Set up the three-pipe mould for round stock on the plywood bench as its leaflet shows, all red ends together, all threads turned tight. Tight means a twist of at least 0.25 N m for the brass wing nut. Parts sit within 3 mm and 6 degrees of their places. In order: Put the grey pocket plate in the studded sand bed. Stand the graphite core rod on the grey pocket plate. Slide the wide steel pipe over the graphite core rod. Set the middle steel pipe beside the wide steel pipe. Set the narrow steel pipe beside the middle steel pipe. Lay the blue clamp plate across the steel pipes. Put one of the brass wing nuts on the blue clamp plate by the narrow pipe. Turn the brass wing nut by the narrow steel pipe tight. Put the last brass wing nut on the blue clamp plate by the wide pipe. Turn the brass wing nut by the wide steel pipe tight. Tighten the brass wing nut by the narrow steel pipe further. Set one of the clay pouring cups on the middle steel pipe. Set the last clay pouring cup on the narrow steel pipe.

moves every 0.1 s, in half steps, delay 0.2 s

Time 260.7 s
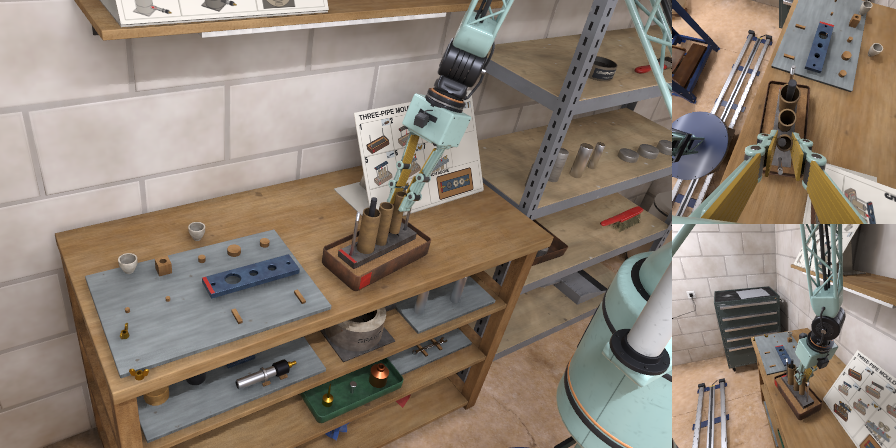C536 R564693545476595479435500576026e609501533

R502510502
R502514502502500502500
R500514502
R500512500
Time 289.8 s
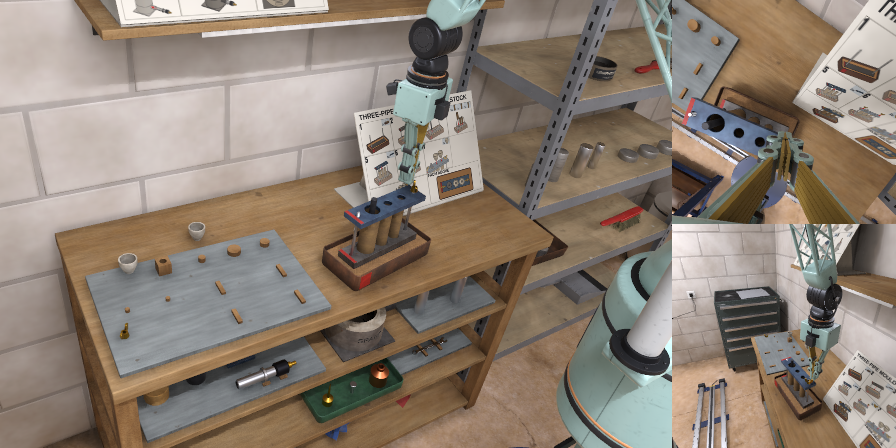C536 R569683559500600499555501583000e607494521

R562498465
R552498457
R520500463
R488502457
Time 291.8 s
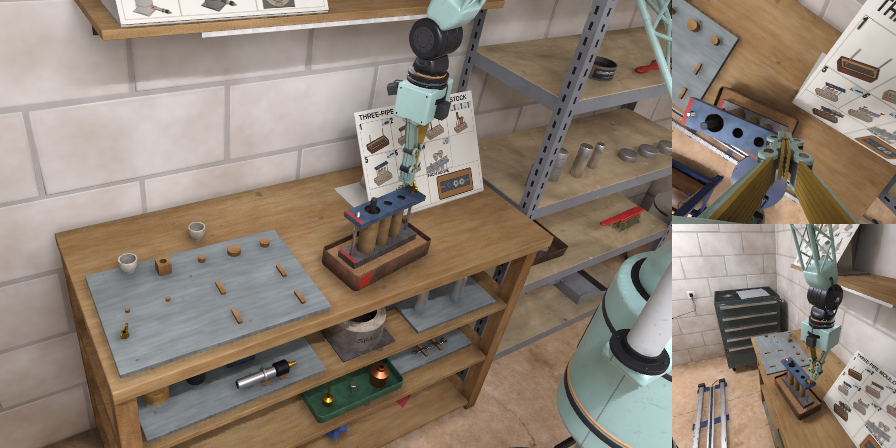C536 R569683559500600499555501583000e607494521

R562500463
R550498457
R518500463
R486502457
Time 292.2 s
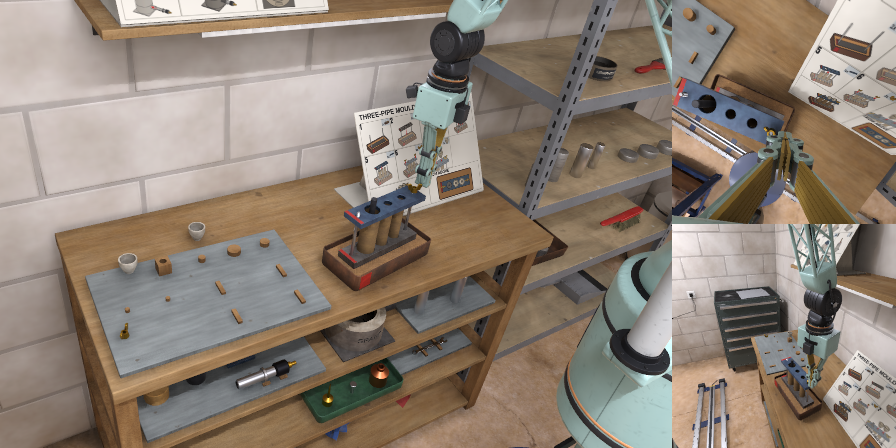C536 R580683554499600500555500583000e612490519

R467500448
R462500458
R463500482
R451502515
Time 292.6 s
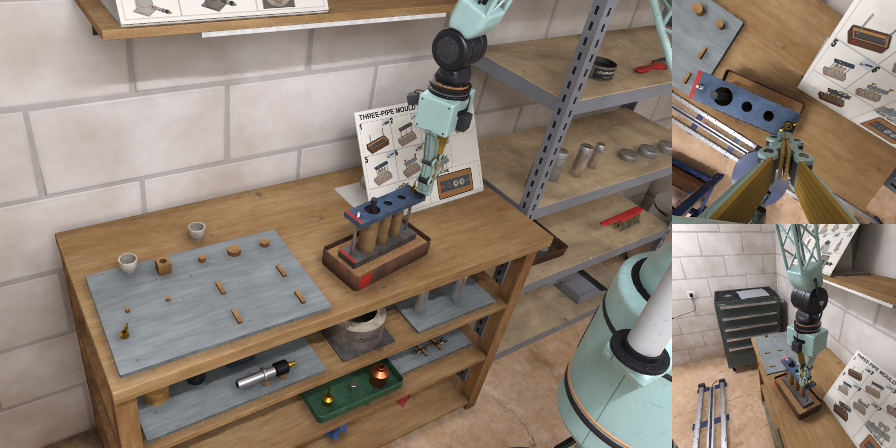C536 R575683545500600501555499583000e608490513

R438500537
R450502543
R482502537
R512500543
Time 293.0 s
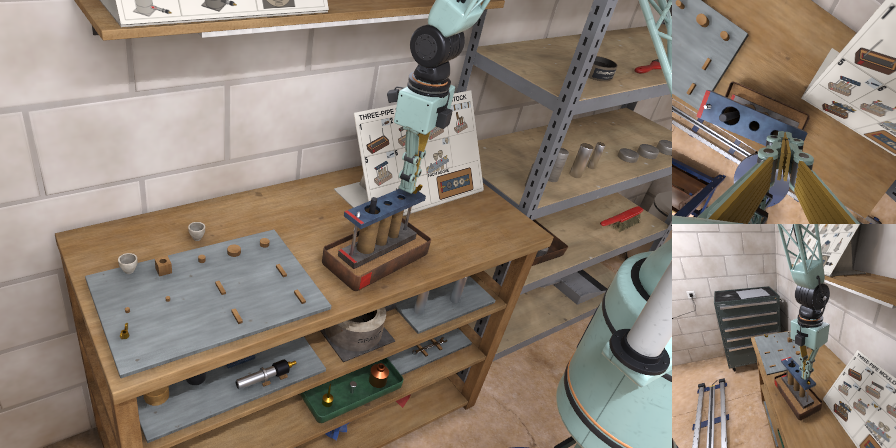C536 R565684550502600499555500584000e603493515

R531500552
R536500542
R535500518
R547500485
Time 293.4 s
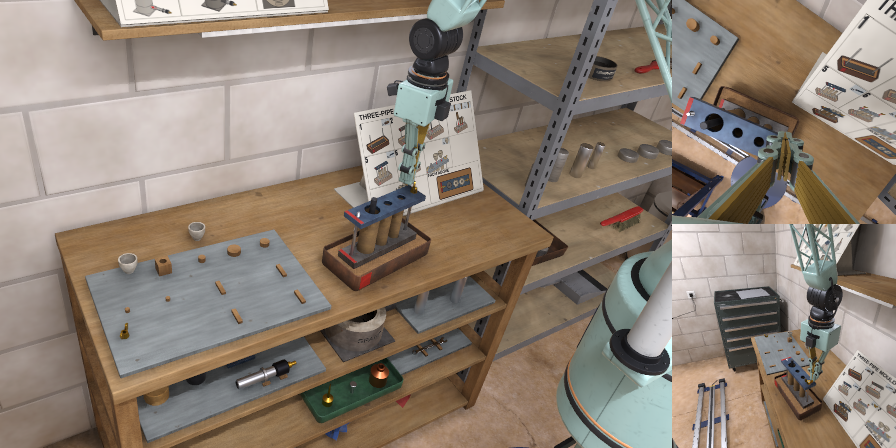C536 R569684559500600499555501583000e607494521

R562500463
R548500457
R518500461
R486500455
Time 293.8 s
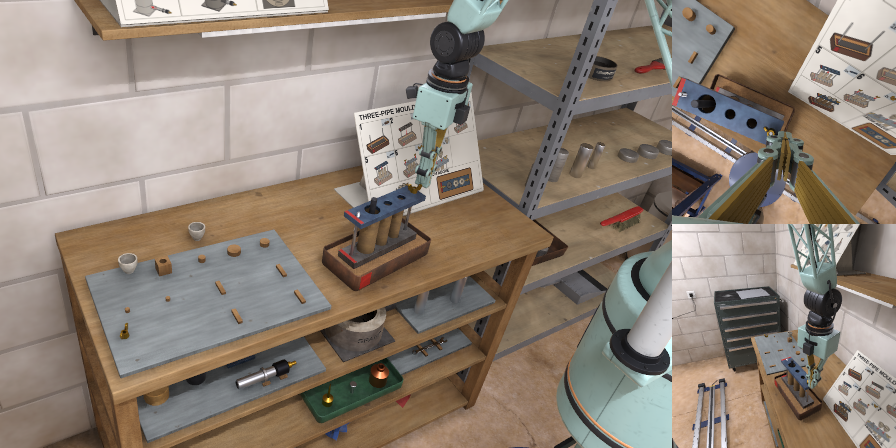C536 R580684554499600500555500583000e612491520

R469500448
R464500460
R463500484
R451500515
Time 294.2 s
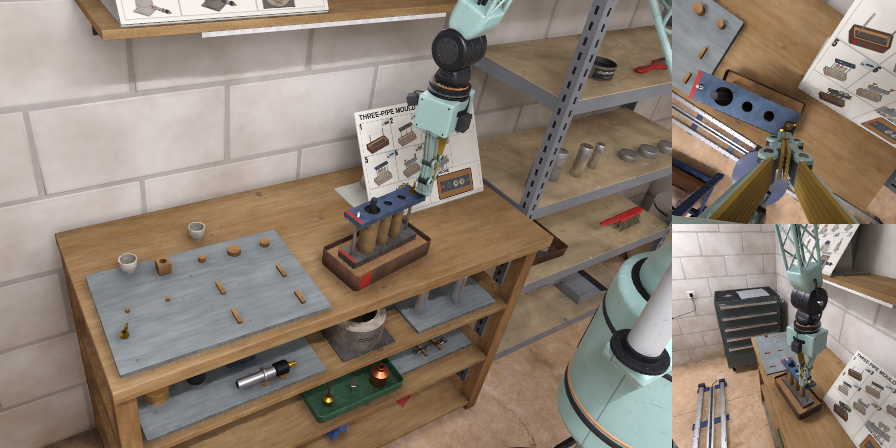C536 R575684545500600501555499583000e608490514

R438500537
R452502543
R484502537
R512500543
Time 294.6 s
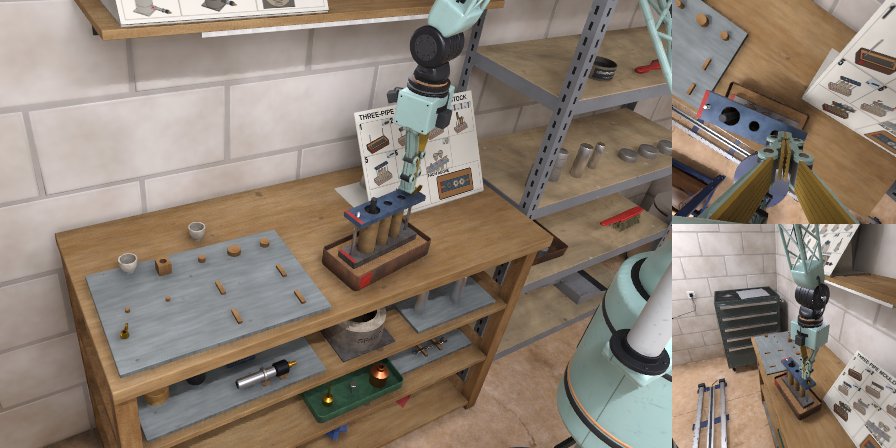C536 R565684550502600499555500584000e603494515

R529500553
R524500539
hold
R500500500
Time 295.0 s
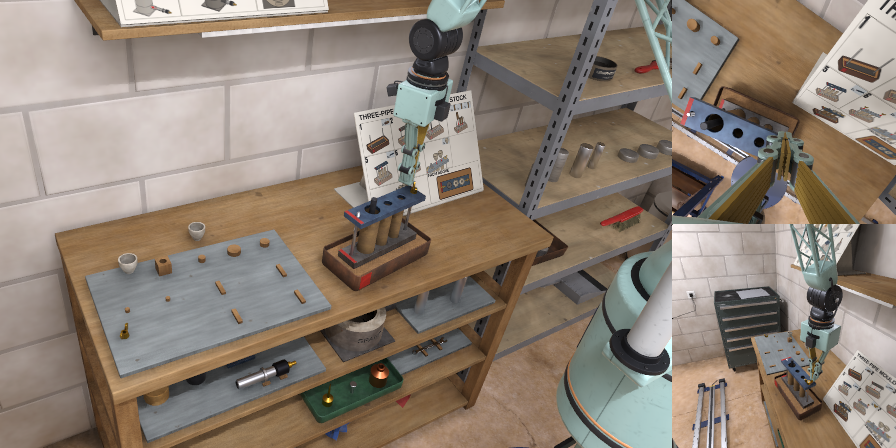C536 R569684559500600499555501583000e607495521

hold
R500498500502500500540
R498484500502500500540
R492470498500500500540
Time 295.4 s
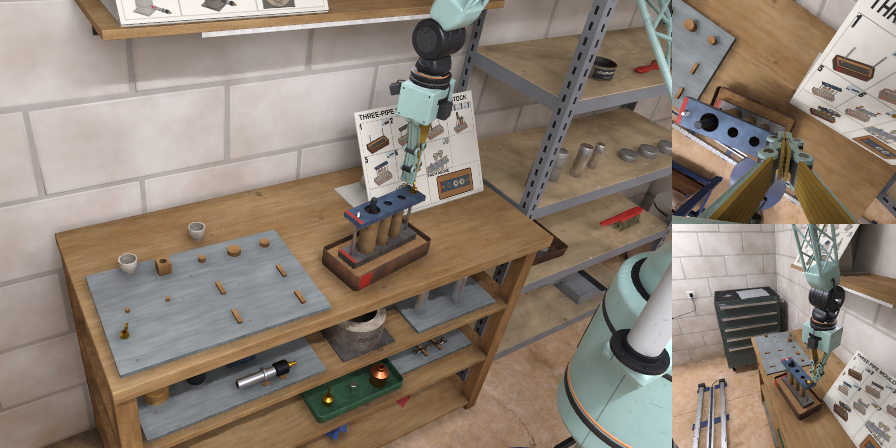C536 R569684559500600500555500584000e607494521

R465472490500498500540
R433488480500496498531
R406506471500494498500
R398518469500492500500
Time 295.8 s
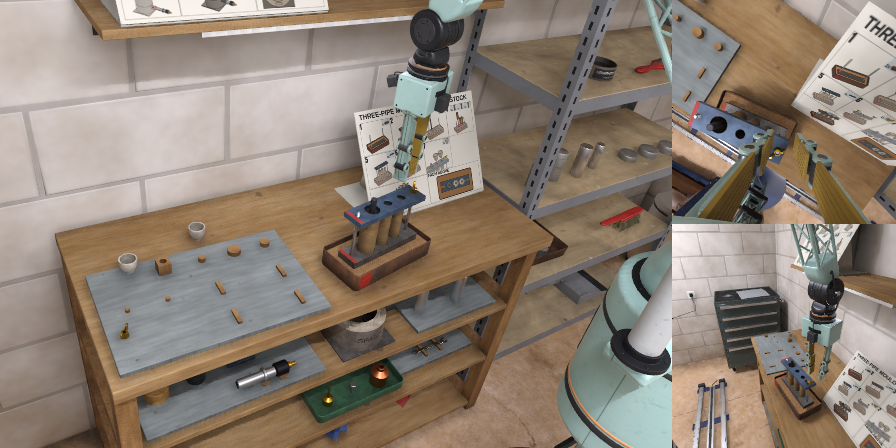C536 R561679557500600500554500584054e605493516

R398522463500492502500
R401524455498492502500
R405522447498492502500
R409524443500492504500
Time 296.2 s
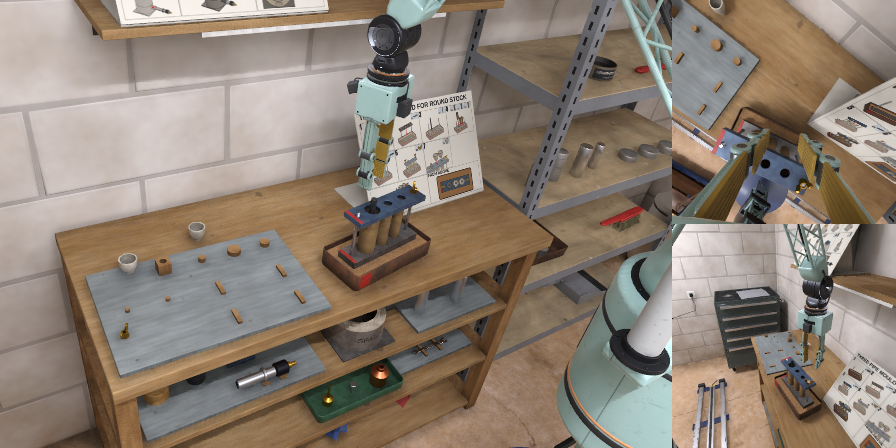C536 R540683549502600500549499587056e591500511

R409524439500492504500
R410522437498492504500
R412522435498492504500
R414522433498490504500
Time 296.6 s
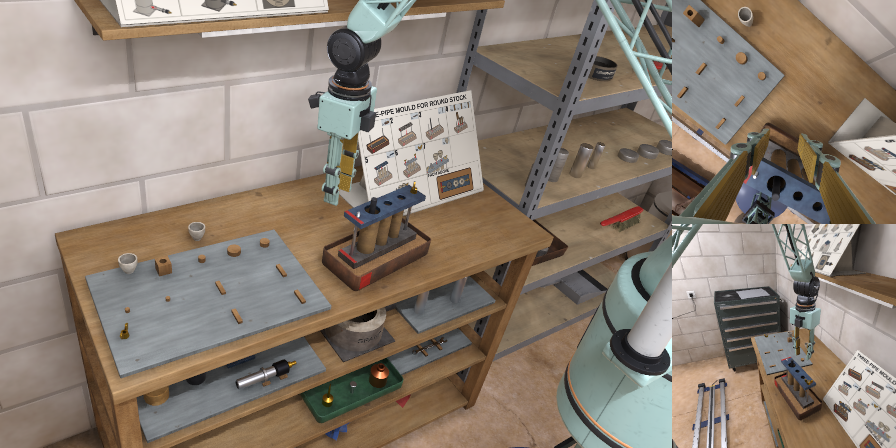C536 R521688536502600500544499590056e578506503

R414524433500492504500
R414524433498492504500
R416524430498492504500
R416522430498492504500
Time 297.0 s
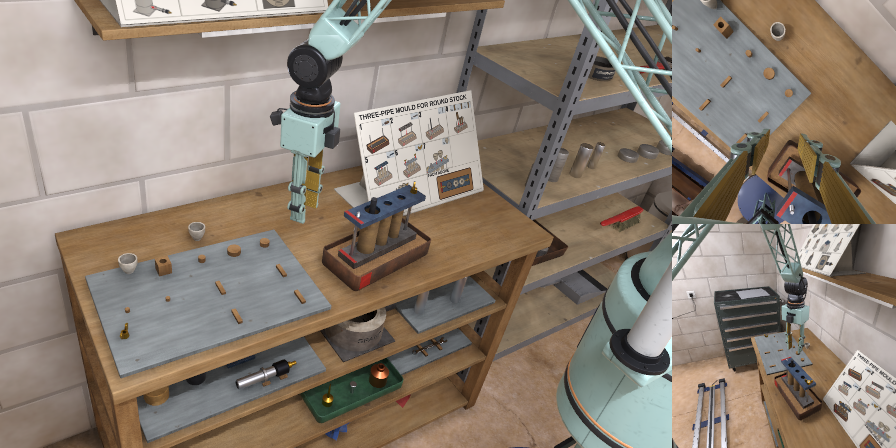C536 R502693522502600501538499592056e566514494

R416524430498492504500
R418524430498492504500
R418524430498492504500
R418522428498492504500
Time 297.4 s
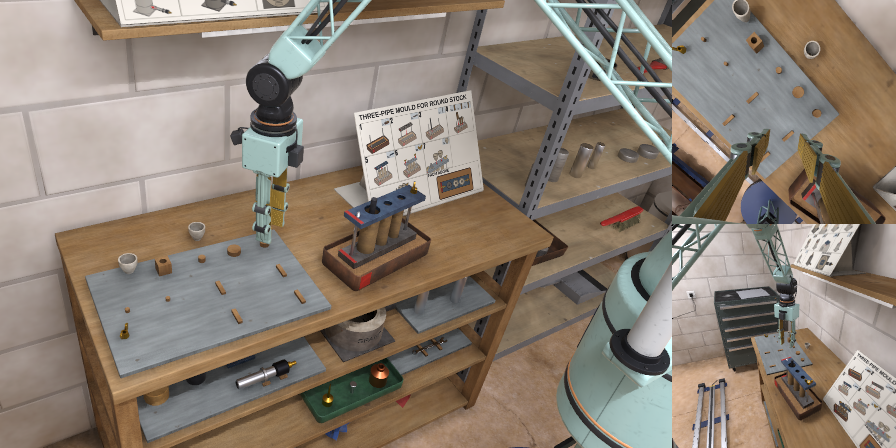C536 R485697507502600500533499594056e556522485

R416522428498492504500
R418524430500492504500
R416524430500492504500
R416524428498492504500
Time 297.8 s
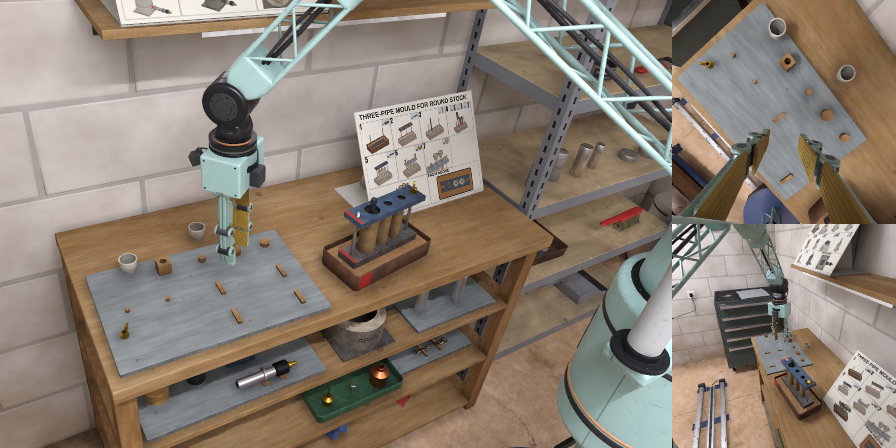C536 R467702492502600501527499596056e546533475

R418524430498492504500
R418524430498490504500
R416524428498490506500
R416524430498492504500
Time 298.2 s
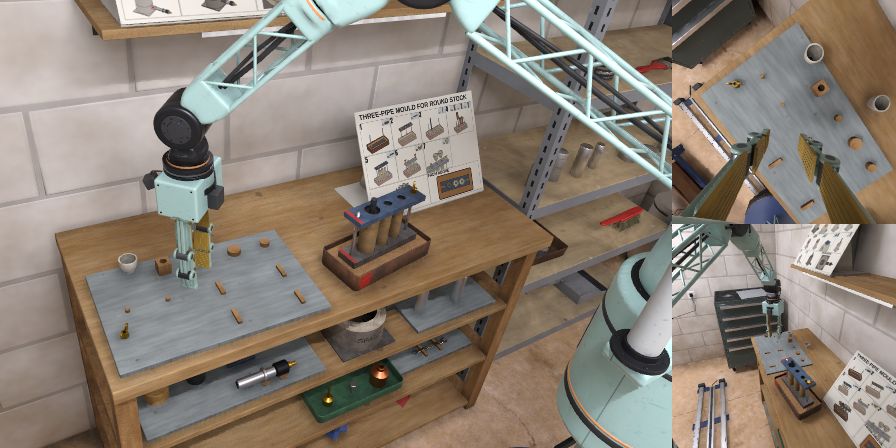C536 R450707477503600500521499598056e537546465

R420524432498494504500
R425522438500494504500
R437520445500494506500
R448516457498494506500
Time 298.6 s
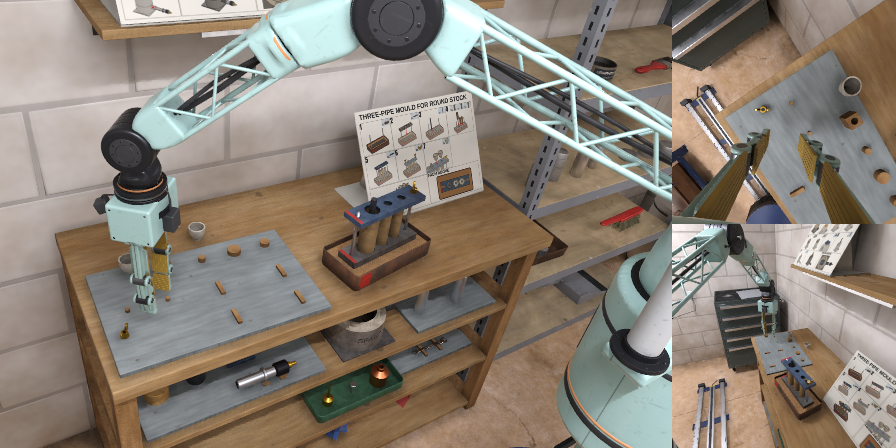C536 R433711463503600501516499599056e529562456

R464512472
R477506483498498504500
R490502493
R496500498
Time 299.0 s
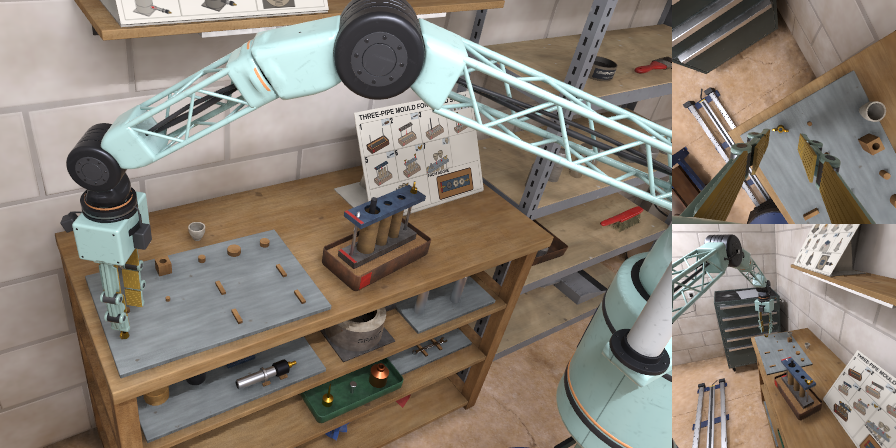C536 R425714455502600500513499599056e526570452

hold
hold
R498508498500496502500
R494518496500492502500
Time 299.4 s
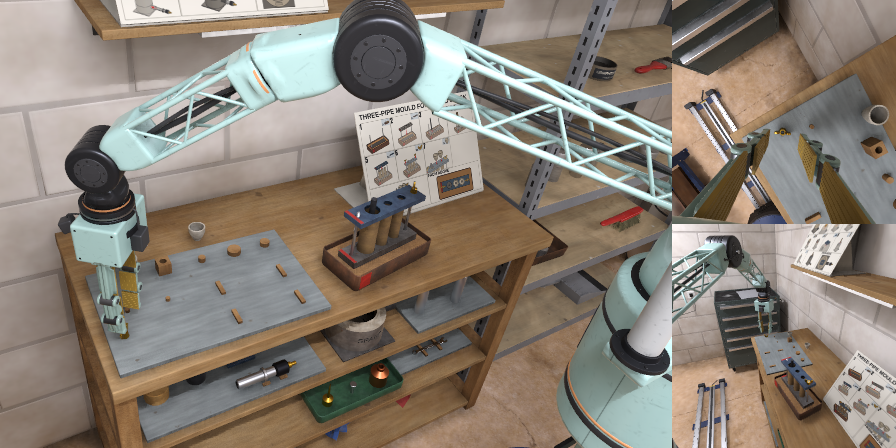C536 R424714455501600500513500599056e526570452

R494534496500492502500
R498540498
R500536500
R500522500
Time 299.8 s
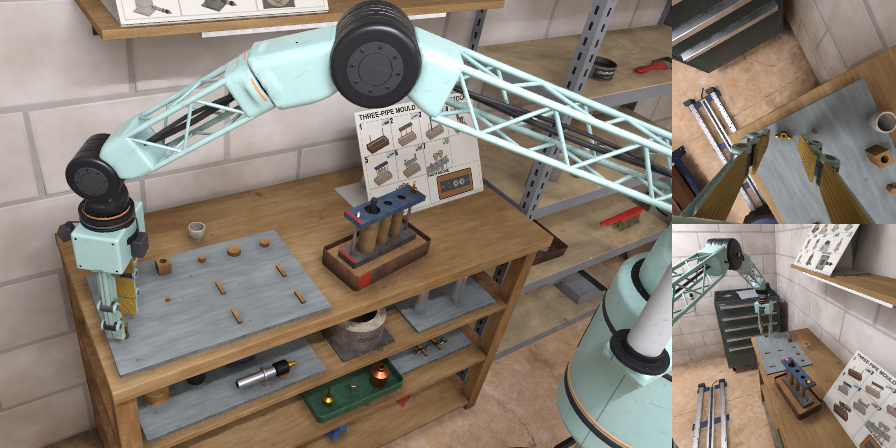C536 R423720455500600500508500600056e524574451

R500508500
hold
hold
R500500500500498500460
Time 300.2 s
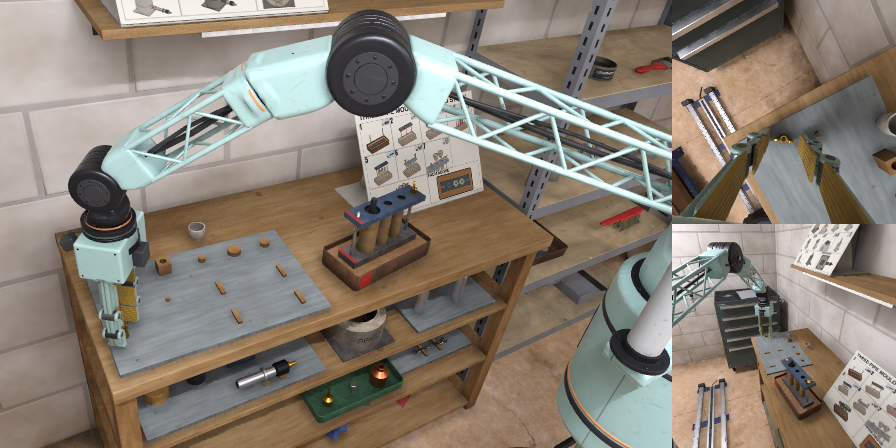C536 R423723455500600500508500600056e524576451

R500500500500498500460
R500500500500500500460
R500500500500500500460
R500500500500500500490
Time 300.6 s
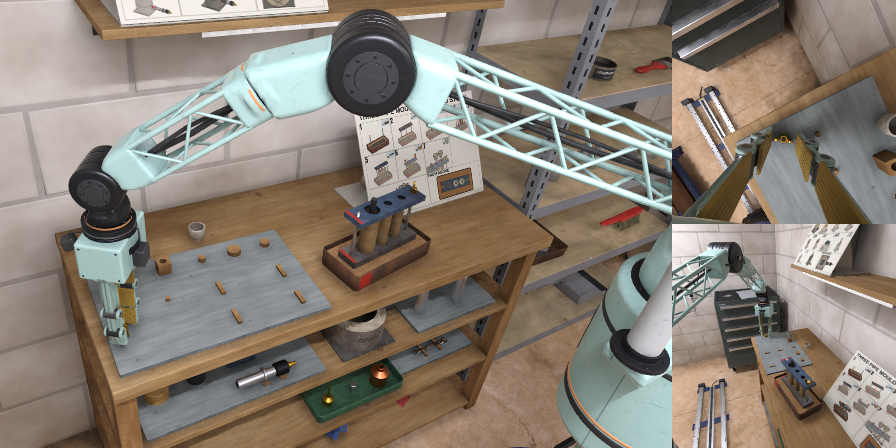C536 R423723455500600500508500600035e524576451

R500500500500500500490
R500500500500500500490
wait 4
R504486502500498500500
R512470507500494500500
R533458520500484500500
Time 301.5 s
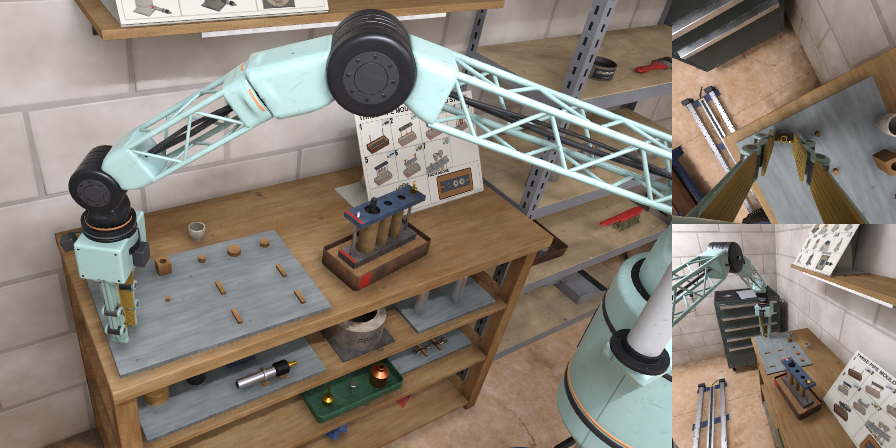C536 R424722455500600500507500600034e524575451

R556458533500474500500
R572462542500468498500
R579464546500464496500
R579468546500462494500
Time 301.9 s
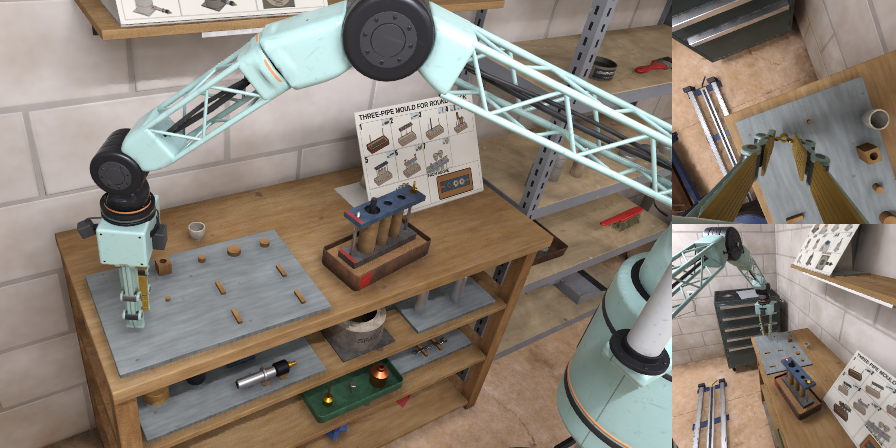C536 R434714461497600500490499599034e530558455

R579470548500462494500
R581468548500462494500
R581468548500460496500
R581468548502460496500
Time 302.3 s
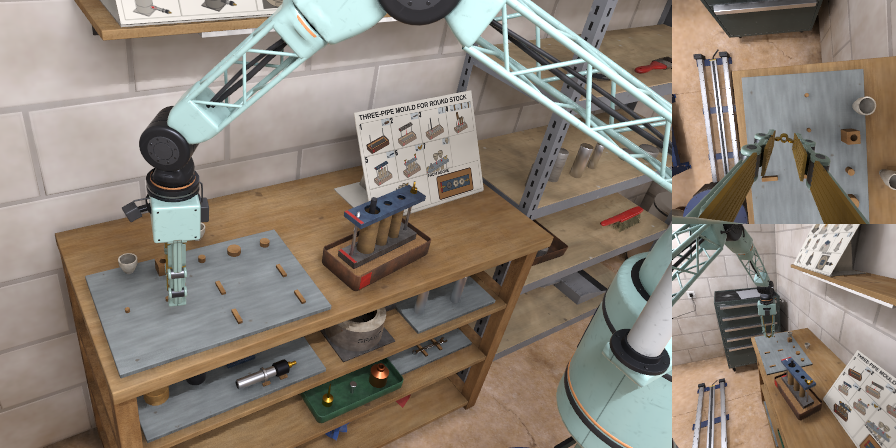C536 R451707471498600500462499593034e538542462

R581468548502462494500
R579470548502462494500
R579468548500462494500
R579468548500462496500
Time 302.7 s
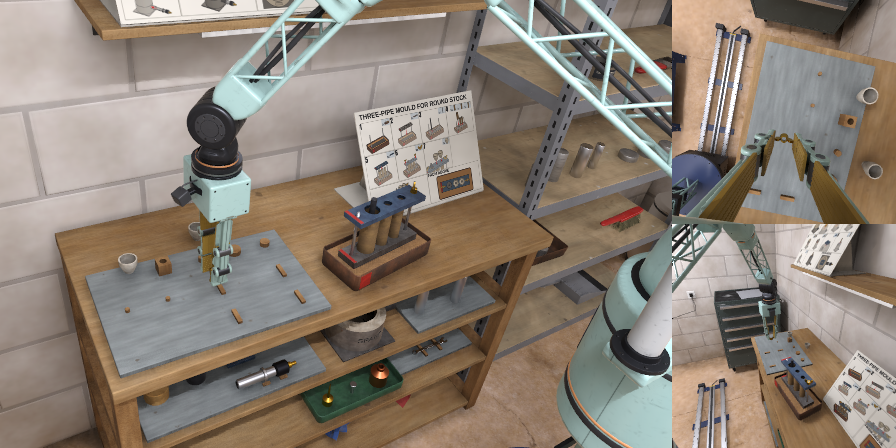C536 R468701481498600500437499578034e548528468

R581468548500462496500
R581470548502462496500
R579470546502462496500
R579470546502462494500
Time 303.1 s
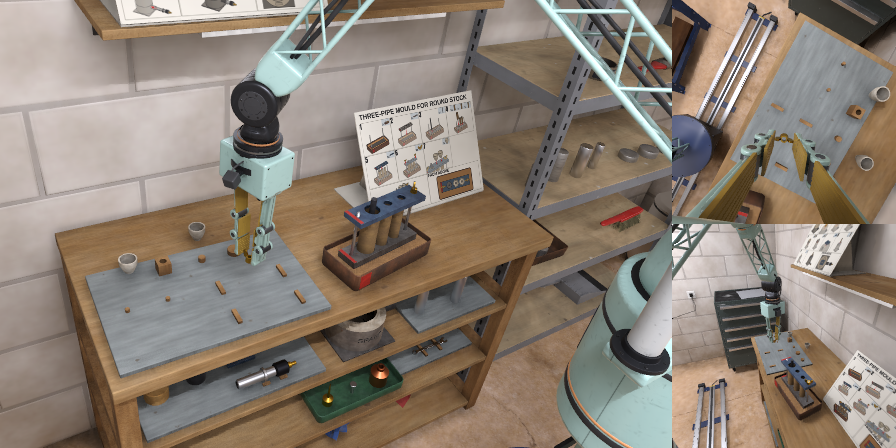C536 R485694491497600499418498557034e558516475

R581468548500462494500
R579468548500462496500
R579468548500462496500
R579470548502460496500
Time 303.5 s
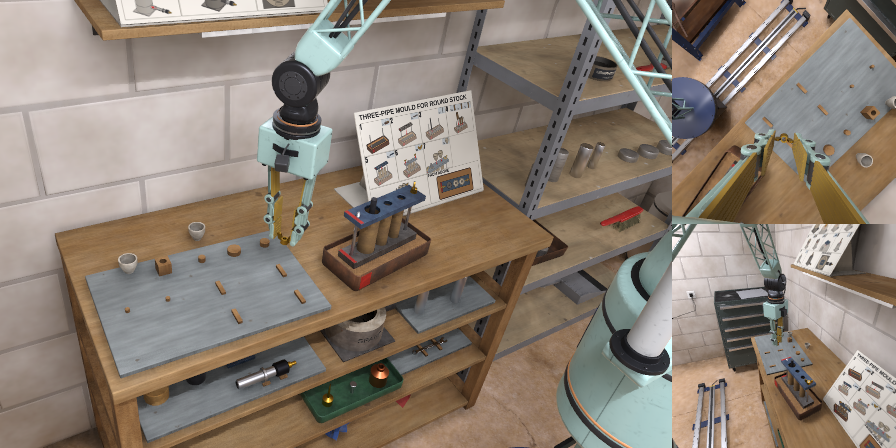C536 R502687501498600499405498532034e569506481

R579470548502460496500
R579470548502462496500
R579468548500464496500
R577470546500464496500
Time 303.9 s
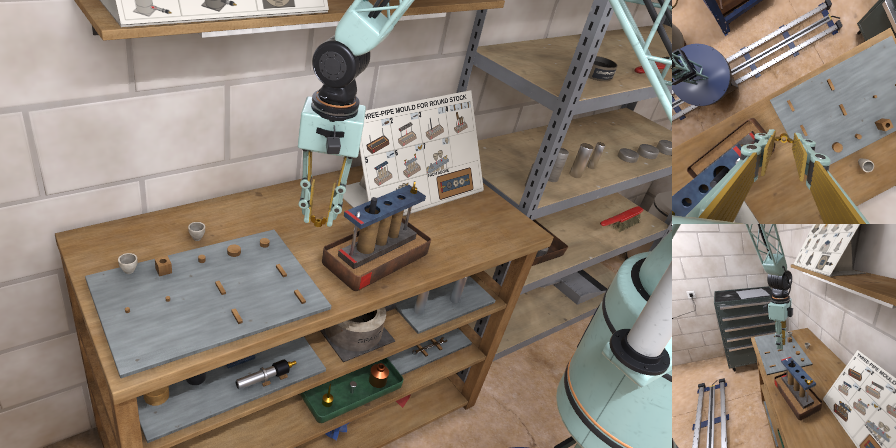C536 R519681511498600499400498503034e581497487

R572476542500464496500
R558490535502470496500
R542506528502480496500
R521518515502490496500
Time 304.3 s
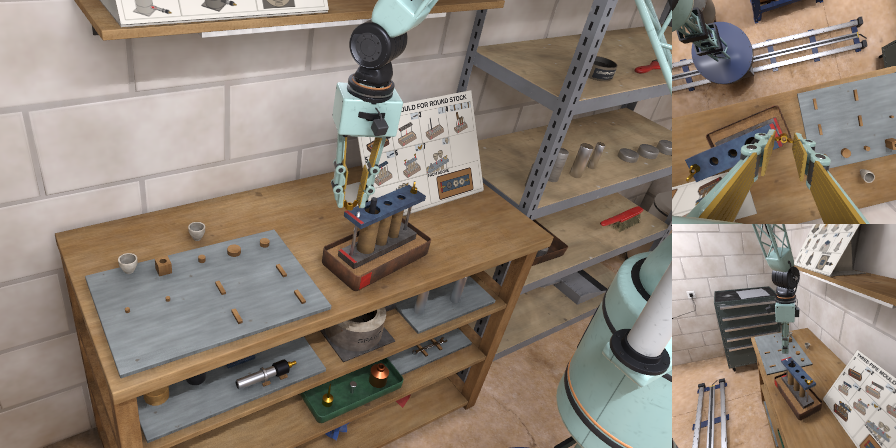C536 R534676519498600499403498478034e591491492

R506520508
R498514502
R498506500
hold
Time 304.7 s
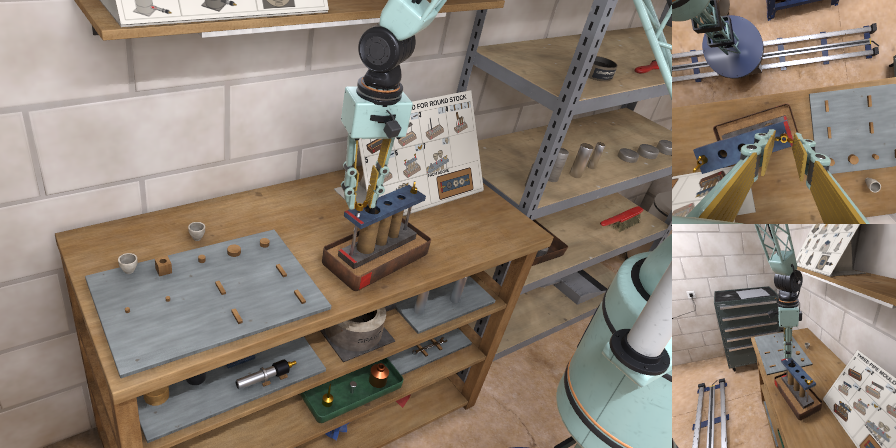C536 R537679522500600499404500473034e590493494

hold
R500506498
R500514498
R500516498
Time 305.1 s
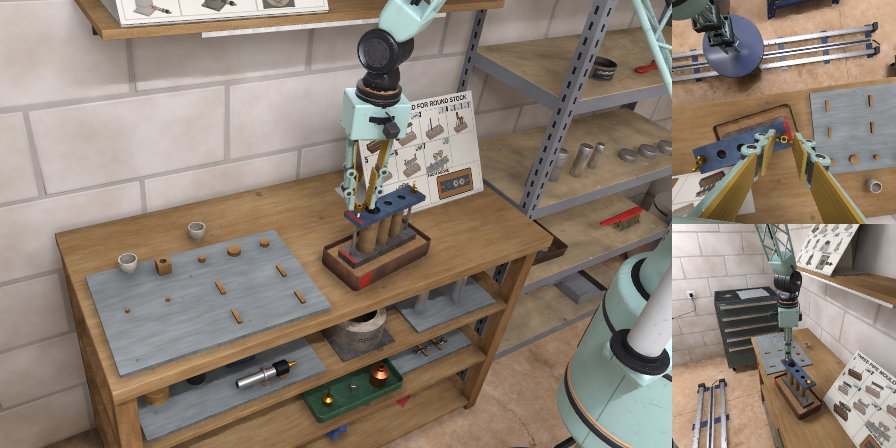C536 R537680521500600499404500473034e589493494

R500512500
hold
hold
R498504500500534500500
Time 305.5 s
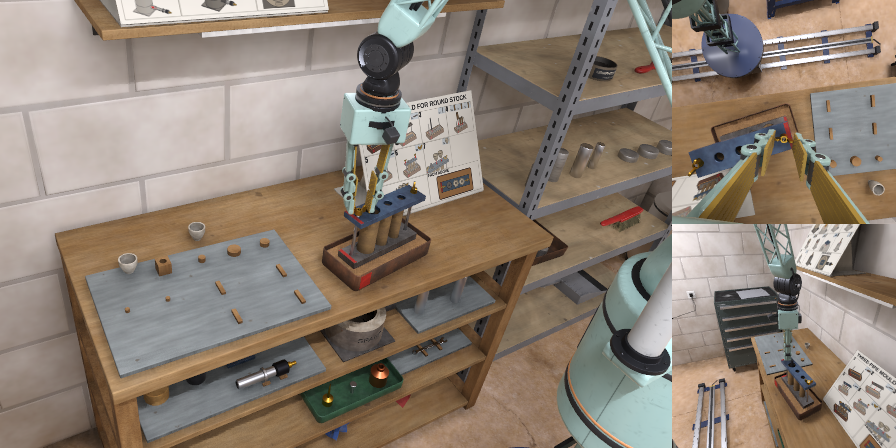C536 R537682521500600500404500473034e588494495

R498504500500568500500
R498504500500582500500
R498504500500582500500
R498504500502584500500
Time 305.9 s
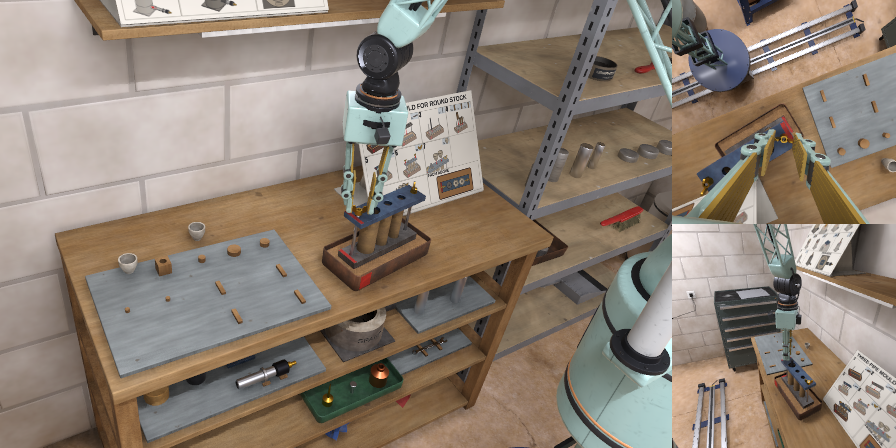C536 R537682521500600500401500512034e588494495

R498504500500584500500
R498504500500582500500
R498504500500582502500
R498504500500584500500
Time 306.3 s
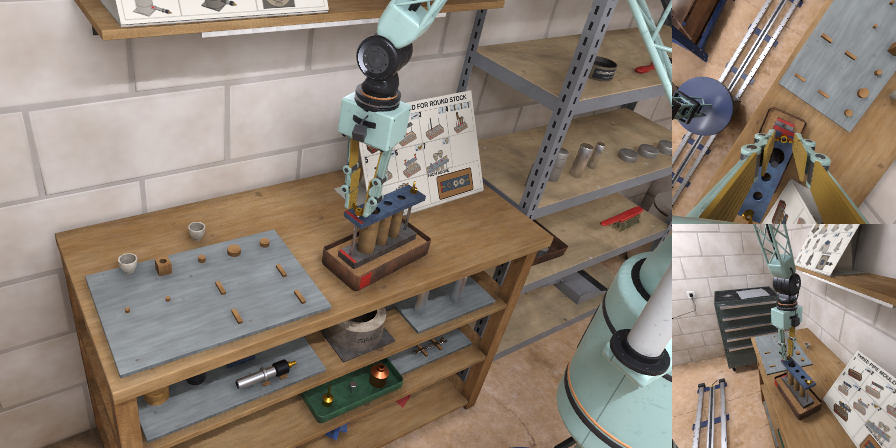C536 R537682521500600500426500567034e588494495

R498504500500584500500
R498504500500584500500
R498504498500582502500
R498504500500582502500
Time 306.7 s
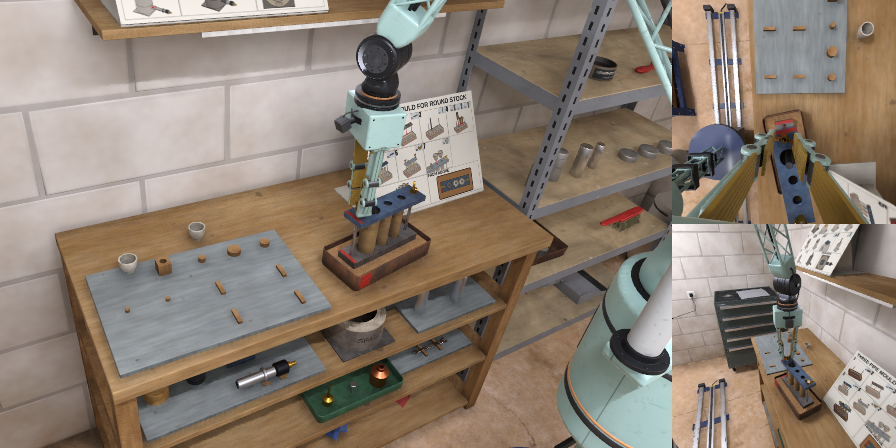C536 R537682521501600500478500598034e588494495

R498504500500584500500
R498504500500584498500
R498504498500584500500
R498504498500584502500
